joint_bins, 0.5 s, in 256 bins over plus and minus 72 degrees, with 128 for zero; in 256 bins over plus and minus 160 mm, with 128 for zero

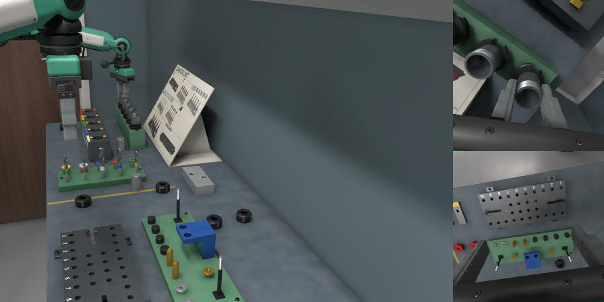R joints 127 77 -109 115 -76 102 -141, 462 -424 333, 0 0 -100, 0 100 0, 110. L joints 93 48 -108 55 -78 78 -151, 719 518 126, -1 -1 -100, -40 92 -1, 31. Torso joints 702. Base. Camera 436 -1146 568, 39 84 -38, 91 -40 6

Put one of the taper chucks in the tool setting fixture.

128 128 128 128 128 128 128 255 142 136 130 141 126 141 134 0 128 128 128 128
